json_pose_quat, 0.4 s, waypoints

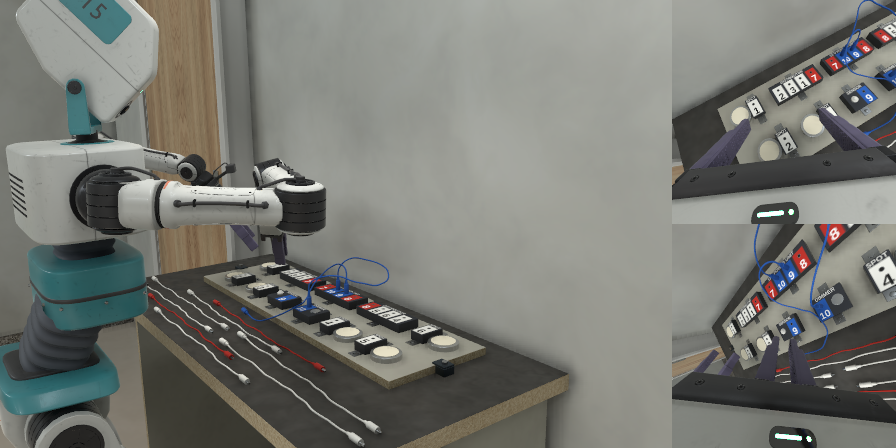R 483 -19 165, 32 46 -83, -57 -61 -55, 19. L 542 258 143, 53 -23 -82, -39 -92 0, 128. Base. Camera -234 -1322 554, 55 81 -21, 82 -56 -3
{"right": {"position": [0.483, -0.019, 0.165], "rotation": [0.283, -0.894, 0.341, -0.068], "gripper": 0.019}, "left": {"position": [0.542, 0.258, 0.143], "rotation": [0.062, 0.935, -0.191, 0.294], "gripper": 0.128}, "base": [0.000, 0.000, 0.000]}

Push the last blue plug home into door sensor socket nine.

{"right": {"position": [0.452, 0.032, 0.156], "rotation": [0.327, -0.804, 0.493, 0.065]}}
